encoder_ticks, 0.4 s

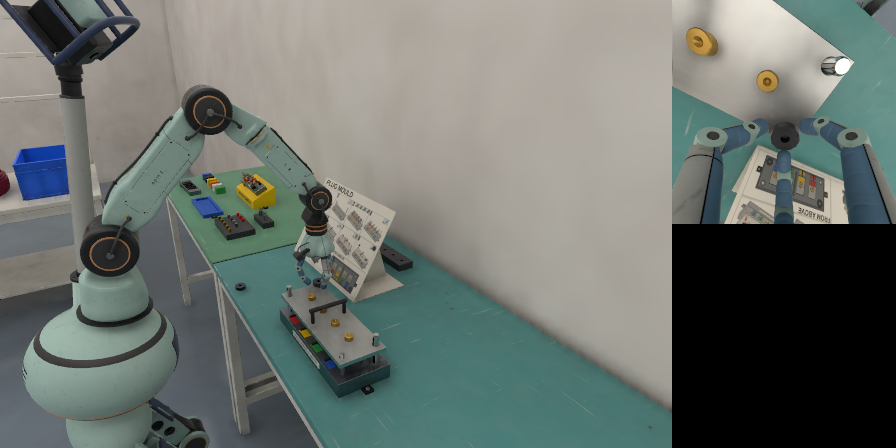R joints 6 28 105 1 39 -97, 470 -54 112, 0 -1 -100, 0 100 -1, 41, tips 0 -28 146, 25 14 146, -25 14 146. Torso joints 280. Base. Camera -20 -1075 765, 44 81 -39, 88 -48 -2
2119,2370,3244,2058,2493,944,41,0,-28,146,25,14,146,-25,14,146,280,0,0,2048

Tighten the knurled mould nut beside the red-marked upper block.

2120,2371,3246,2061,2487,327,35,0,-23,146,20,11,146,-21,12,146,280,0,0,2048
